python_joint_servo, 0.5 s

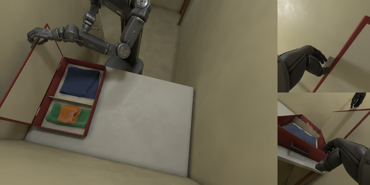R joints -17 22 -29 137 -19 -57 32, 392 -101 152, 40 7 -91, 90 17 41, 44, tips 12 11 105, 17 67 106, 3 68 105, -11 68 102, -23 69 92. L joints 61 14 -42 89 41 -39 -7, 664 -51 456, 68 -37 -63, -32 63 -71, 18, tips 13 -24 104, 18 -54 105, 4 -55 105, -10 -56 102, -24 -57 92. Torso joints 802. Base. Camera 766 642 1097, -33 -14 -93, -62 78 10
right.servo_j([-0.291, 0.392, -0.509, 2.389, -0.334, -0.989, 0.559])
right.gripper.move(0.044)
right.move_thumb(0.012, 0.011, 0.105)
right.move_index(0.017, 0.067, 0.106)
right.move_middle(0.003, 0.068, 0.105)
right.move_ring(-0.011, 0.068, 0.102)
right.move_little(-0.023, 0.069, 0.092)
left.servo_j([1.065, 0.241, -0.733, 1.548, 0.714, -0.688, -0.125])
left.gripper.move(0.018)
left.move_thumb(0.013, -0.024, 0.104)
left.move_index(0.018, -0.054, 0.105)
left.move_middle(0.004, -0.055, 0.105)
left.move_ring(-0.010, -0.056, 0.102)
left.move_little(-0.024, -0.057, 0.092)
torso.move(0.802)
base.move(0.000, 0.000, 0.000)

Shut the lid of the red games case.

right.servo_j([-0.289, 0.392, -0.508, 2.387, -0.333, -0.989, 0.559])
right.move_index(0.017, 0.068, 0.106)
right.move_ring(-0.010, 0.067, 0.102)
right.move_little(-0.023, 0.070, 0.092)
left.servo_j([1.042, 0.287, -0.723, 1.599, 0.735, -0.697, -0.127])
left.gripper.move(0.017)
left.move_index(0.018, -0.051, 0.105)
left.move_middle(0.004, -0.054, 0.105)
left.move_little(-0.023, -0.057, 0.092)
